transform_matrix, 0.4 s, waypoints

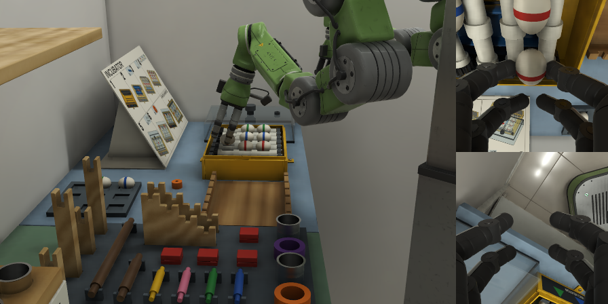R 450 -332 988, 0 0 -100, -97 24 0, 34, tips 18 -25 147, 18 25 147, -18 25 147, -18 -25 146. L 473 119 941, 24 22 -95, -66 75 1, 25, tips 19 19 147, 18 -22 147, -18 -10 144, -18 12 144. Base. Camera -457 1001 1363, 67 -65 -34, -70 -71 -2
right matrix: -0.239 -0.971 -0.003 0.450 -0.971 0.239 -0.003 -0.332 0.003 0.002 -1.000 0.988; gripper: 0.034; thumb: 0.018 -0.025 0.147; index: 0.018 0.025 0.147; middle: -0.018 0.025 0.147; ring: -0.018 -0.025 0.146
left matrix: -0.713 -0.658 0.242 0.473 -0.621 0.753 0.220 0.119 -0.327 0.007 -0.945 0.941; gripper: 0.025; thumb: 0.019 0.019 0.147; index: 0.018 -0.022 0.147; middle: -0.018 -0.010 0.144; ring: -0.018 0.012 0.144
base: 0.000 0.000 0.000

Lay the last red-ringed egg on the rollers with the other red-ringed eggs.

right middle: -0.018 0.025 0.146
left matrix: -0.714 -0.657 0.243 0.474 -0.622 0.754 0.212 0.118 -0.323 0.000 -0.946 0.940; gripper: 0.011; thumb: 0.019 0.016 0.146; index: 0.018 -0.017 0.146; middle: -0.018 -0.014 0.145; ring: -0.018 0.016 0.145
